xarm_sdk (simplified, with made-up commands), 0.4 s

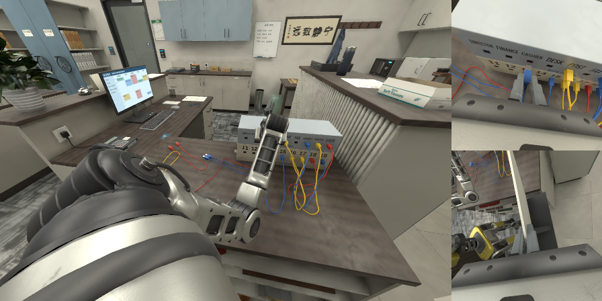R 452 -323 329, 4 58 -82, 77 -54 -35, 4. L 555 427 148, 47 48 -74, 71 -71 0, 14. Base. Head 55 35. Camera 91 72 502, 47 67 -57, 82 -57 0
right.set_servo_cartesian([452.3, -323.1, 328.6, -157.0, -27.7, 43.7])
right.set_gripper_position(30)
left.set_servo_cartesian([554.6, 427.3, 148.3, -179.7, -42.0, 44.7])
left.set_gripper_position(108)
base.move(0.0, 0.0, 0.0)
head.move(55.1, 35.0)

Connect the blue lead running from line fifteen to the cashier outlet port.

right.set_servo_cartesian([451.8, -323.1, 330.2, -156.6, -27.7, 43.5])
right.set_gripper_position(0)
left.set_servo_cartesian([562.0, 434.9, 148.4, -180.3, -42.1, 45.2])
left.set_gripper_position(0)
